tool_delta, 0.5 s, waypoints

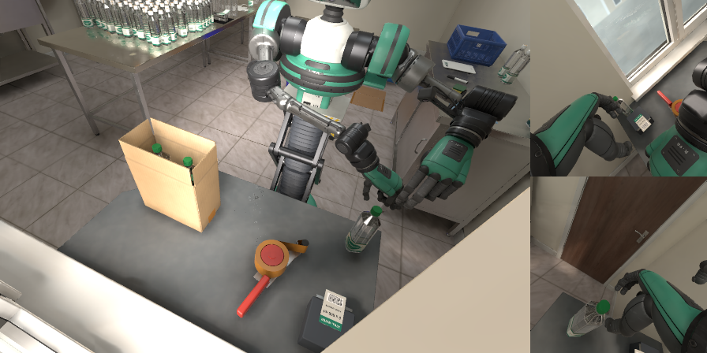R 370 526 445, 17 98 -5, 89 -17 -43, 54, tips 15 12 124, 24 81 125, 6 82 125, -10 40 66, -22 39 59. L 343 387 352, -15 99 -6, 60 14 79, 54, tips 15 -12 124, 24 -82 125, 6 -81 125, -10 -40 66, -22 -39 59. Base. Camera 792, 6 72 70, 100 -8 0

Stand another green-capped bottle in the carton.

R503499526500500499483t500511500i500489500m500489500r500500500l500500500 L499500501500500500501t500500500i500500500m500500500r500500500l500500499 B500500500
